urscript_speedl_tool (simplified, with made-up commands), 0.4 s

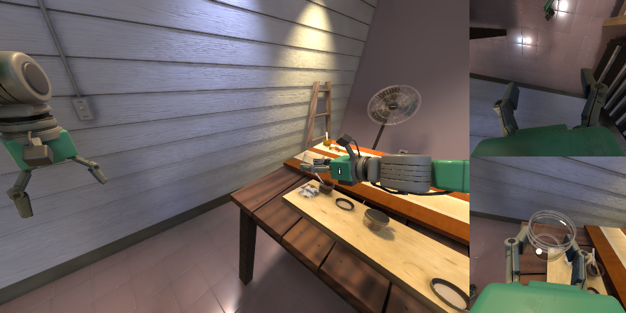R 249 253 456, -49 36 80, 85 0 52, 57. L -345 215 260, -1 100 0, -51 -1 -86, 100. Base. Head 0 26. Camera 1258, 0 44 90, 100 0 0

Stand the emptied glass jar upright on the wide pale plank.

right: speedl(in_tool([0.000, 0.000, 0.000, 0.00, 0.00, 0.00]), a=5)
right: rq_move(150)
left: speedl(in_tool([0.000, 0.000, 0.000, 0.00, 0.00, 0.00]), a=5)
left: rq_move(36)
set_base([-0.110, -0.038, -0.442])
set_head([0.00, 0.00])
